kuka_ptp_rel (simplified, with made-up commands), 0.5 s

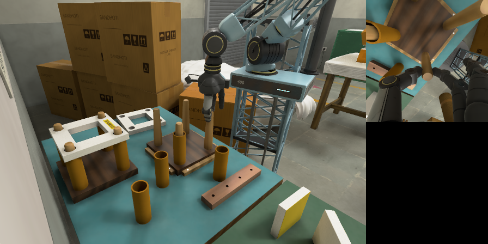R joints -56 44 -75 133 55 52 105, 501 -41 1075, -5 -2 -100, -95 -31 6, 20, tips 0 -22 174, 30 95 176, 0 21 177, -30 95 176. Torso joints 628. Base. Camera 1185 343 1453, -70 -53 -47, -60 80 0

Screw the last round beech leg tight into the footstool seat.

PTP_REL {A1 -1.65, A2 -1.14, A3 -2.23, A4 -0.20, A5 -2.16, A6 0.84, A7 0.40}
GRIP(23.1)
SET_thumb({thumb_x 0.0, thumb_y -24.4, thumb_z 10.2})
SET_middle({middle_x 0.0, middle_y 38.2, middle_z 18.8})
